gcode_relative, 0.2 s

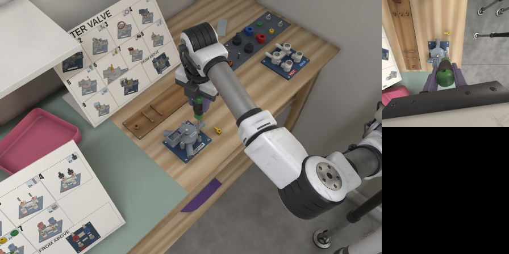R 657 238 228, 0 -3 -100, -98 -22 0, 31. Base. Camera 299 631 931, 38 -39 -84, -71 -70 0

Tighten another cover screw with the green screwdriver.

G91 G1 X-0.7 Y-0.6 Z0.2 A0.0 B0.2 C25.0 S21.7
